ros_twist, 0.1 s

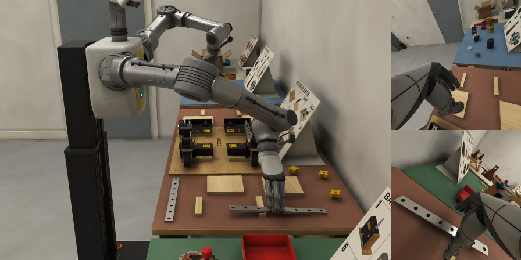R 595 -453 874, 0 0 -100, 4 -100 0, 104, tips 9 -10 133, 24 111 135, 7 113 136, -11 112 131. L 431 482 1073, 28 4 -96, 62 -77 14, 36, tips 14 -24 134, 25 -77 135, 6 -77 135, -11 -77 131. Base. Camera 390 -1622 1508, -3 94 -33, 100 3 -2

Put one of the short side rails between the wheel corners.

right_twist: {linear: {x: 0.027, y: -0.009, z: 0.000}, angular: {x: -0.06, y: 0.11, z: 0.00}}
right_gripper: {position: 0.091}
right_thumb: {thumb_x: -0.001, thumb_y: 0.043, thumb_z: -0.002}
right_index: {index_x: -0.009, index_y: -0.036, index_z: -0.001}
right_middle: {middle_x: 0.004, middle_y: -0.028, middle_z: 0.003}
right_ring: {ring_x: 0.000, ring_y: -0.037, ring_z: 0.004}
left_twist: {linear: {x: 0.000, y: 0.000, z: 0.000}, angular: {x: 0.00, y: 0.00, z: 0.00}}
left_gripper: {position: 0.036}
left_thumb: {thumb_x: 0.000, thumb_y: 0.000, thumb_z: 0.000}
left_index: {index_x: 0.000, index_y: 0.000, index_z: 0.000}
left_middle: {middle_x: 0.000, middle_y: 0.000, middle_z: 0.000}
left_ring: {ring_x: 0.000, ring_y: 0.000, ring_z: 0.000}
cmd_vel: {linear: {x: 0.000, y: 0.000}, angular: {z: 0.00}}
